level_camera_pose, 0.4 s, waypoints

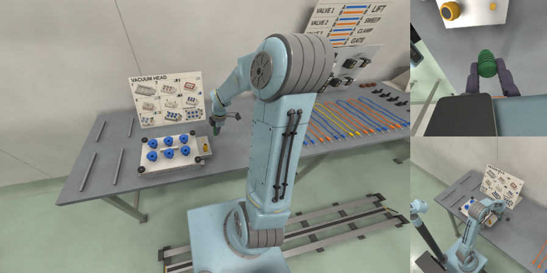R 63 502 481, 0 100 1, -34 -1 94, 28. Base. Camera 625, 0 75 66, 100 0 0
R516626370500600501466499594028 B500500500

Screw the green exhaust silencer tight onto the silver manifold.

R501625371500600501436499577018
